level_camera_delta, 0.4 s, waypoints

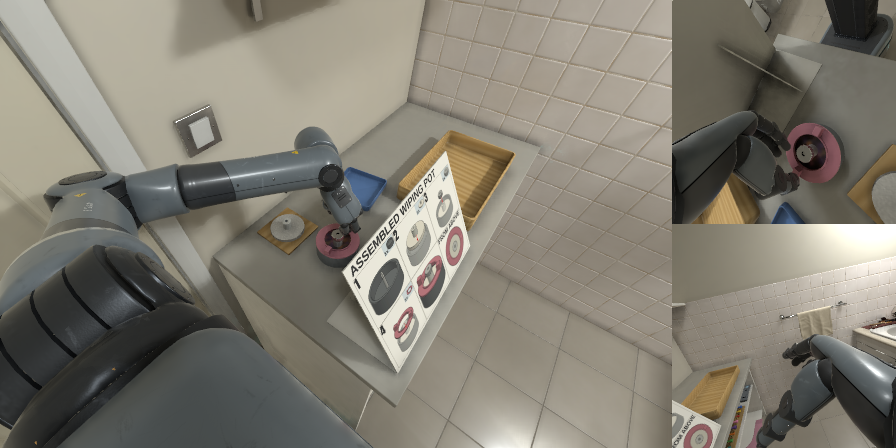R 499 316 85, -24 61 76, 89 -18 42, 96, tips 17 -13 122, 29 106 123, 6 107 125, -18 107 121. L 5 558 497, -5 87 49, -64 -40 66, 34, tips 17 -22 124, 26 -72 125, 6 -73 125, -13 -40 66. Base. Head 38 49. Camera 695, 0 76 65, 100 0 0

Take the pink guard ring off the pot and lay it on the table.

R500500500 L516521535452469494502t500501500i500499500m500500500r500500500 B500500500
